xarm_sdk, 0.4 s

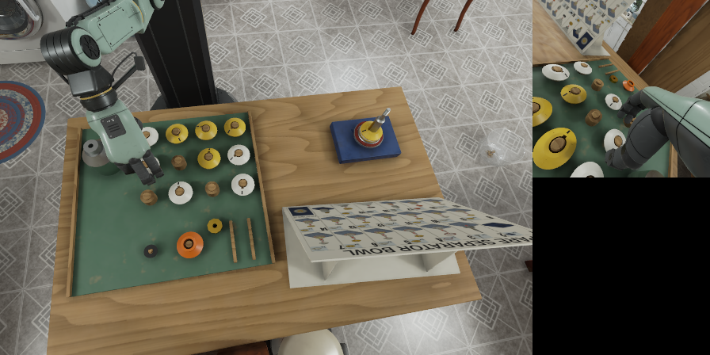R 507 -27 64, 0 1 -100, 96 29 0, 68, tips 20 12 149, 31 99 150, 8 99 150, -13 49 80. Base. Camera 821 172 707, -34 11 -94, 15 99 6
arm.set_servo_cartesian([507.3, -27.4, 64.3, 180.0, -0.5, 106.8])
arm.set_gripper_position(498)
arm.move_thumb(19.6, 12.5, 148.8)
arm.move_index(30.5, 99.1, 149.9)
arm.move_middle(7.7, 99.1, 149.8)
arm.move_ring(-13.3, 48.6, 79.7)
base.move(0.0, 0.0, 0.0)

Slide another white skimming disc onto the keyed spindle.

arm.set_servo_cartesian([507.5, -40.6, 61.2, 180.2, 0.0, 106.8])
arm.set_gripper_position(495)
arm.move_thumb(18.8, 11.9, 148.8)
arm.move_index(30.4, 98.6, 149.9)
arm.move_middle(7.7, 99.3, 149.8)
arm.move_ring(-13.3, 48.6, 79.8)
